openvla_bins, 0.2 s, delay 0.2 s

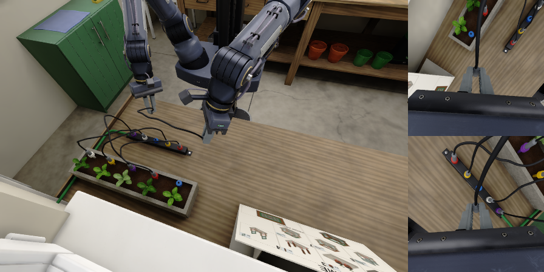R -216 -109 791, 3 79 62, -83 37 -42, 12. L 7 3 566, -22 66 72, -15 -75 64, 12. Base. Camera 776, -6 -54 -84

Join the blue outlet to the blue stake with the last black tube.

125 141 131 112 148 131 0 110 148 135 127 106 134 1 128 128 128
